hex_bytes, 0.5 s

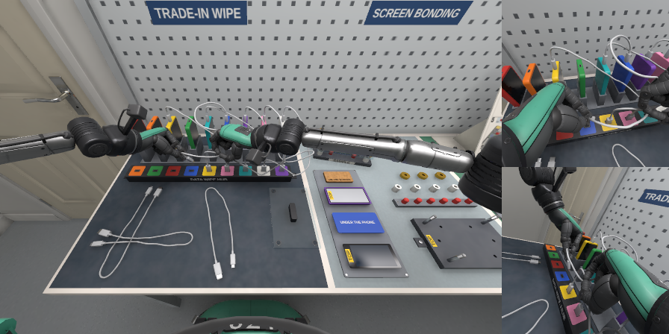R -91 368 375, -50 86 9, -70 -46 55, 0, tips 18 40 107, 19 53 108, 7 44 63, -10 43 56, -22 42 51. L -201 380 393, 58 82 4, 13 -4 -99, 0, tips 9 -42 124, 18 -47 124, 6 -44 67, -10 -42 60, -22 -40 54. Base. Head 0 43. Camera 488, 0 74 67, 100 0 0

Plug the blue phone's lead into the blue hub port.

886A374BB909772A05FFF8017F28008008008008008008008008008008008008009A87E56518CD80B6E7FF9800800800800800800800800800800800800800800800800800800800800
